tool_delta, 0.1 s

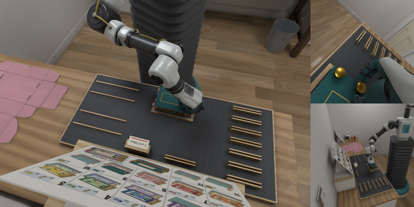R 113 651 395, -2 100 -1, 97 1 -24, 32, tips 15 23 124, 24 71 126, 6 71 125, -10 40 66, -22 40 59. Base. Camera 725, -2 85 53, 100 3 0

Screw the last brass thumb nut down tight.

R500501498499500453499t500500500i500500500m500500500r500500500l501499501 B500500500
